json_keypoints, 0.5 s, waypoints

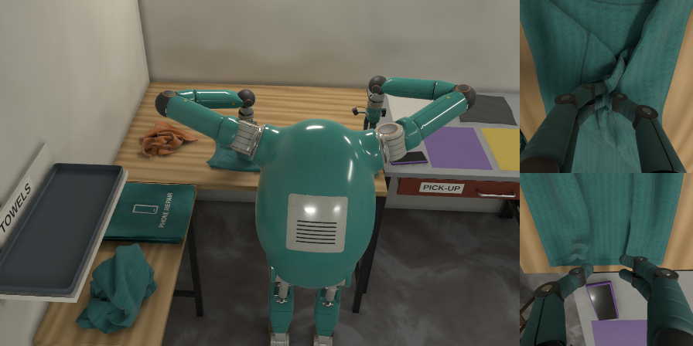R 393 -221 892, -1 1 -100, 100 4 -1, 36, tips 0 -27 146, 12 26 147, -12 26 146. L 351 271 837, 1 0 -100, 100 -5 1, 0, tips 0 6 147, 12 -6 147, -12 -6 147. Base. Camera -1319 87 2074, 77 6 -63, 8 -100 0
{"right": {"points": [394.2, -221.3, 1012.4, 364.7, -221.8, 892.8, 420.9, -219.5, 892.1], "thumb": [0.0, -27.2, 145.5], "index": [11.5, 26.2, 146.6], "middle": [-11.5, 25.9, 146.5]}, "left": {"points": [350.2, 270.6, 956.6, 361.1, 270.5, 836.7, 341.1, 271.6, 836.5], "thumb": [0.0, 6.2, 146.5], "index": [11.5, -5.8, 147.1], "middle": [-11.5, -6.2, 147.1]}, "base": [0.0, 0.0, 0.000]}

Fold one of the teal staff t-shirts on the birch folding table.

{"right": {"points": [394.2, -221.4, 1012.4, 364.5, -221.8, 892.8, 421.0, -219.5, 892.1], "thumb": [0.0, -27.3, 145.5], "index": [11.5, 27.0, 146.6], "middle": [-11.5, 25.8, 146.5]}, "left": {"points": [353.1, 270.2, 954.7, 364.0, 270.2, 834.7, 344.0, 271.2, 834.6], "thumb": [0.0, -22.1, 128.9], "index": [11.5, 16.4, 135.2], "middle": [-11.5, 14.7, 135.5]}, "base": [0.1, 0.0, 0.000]}
